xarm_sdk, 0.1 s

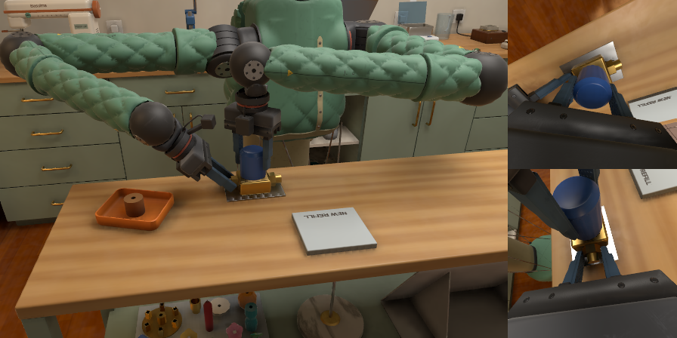R 568 -339 27, 7 71 -70, 100 -10 0, 32. L 573 -285 73, 0 0 -100, 67 74 0, 56. Base. Camera 1342 -480 478, -85 22 -47, 25 97 -1
right.set_servo_cartesian([567.7, -338.9, 27.3, -180.0, -45.2, 84.4])
right.set_gripper_position(244)
left.set_servo_cartesian([572.9, -284.7, 73.3, -179.8, 0.0, 138.0])
left.set_gripper_position(434)
base.move(0.0, 0.0, 0.0)

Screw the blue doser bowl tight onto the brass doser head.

right.set_servo_cartesian([567.8, -338.8, 26.7, -180.0, -45.0, 84.4])
right.set_gripper_position(138)
left.set_servo_cartesian([572.3, -284.3, 73.8, -179.8, -0.1, 136.0])
left.set_gripper_position(549)
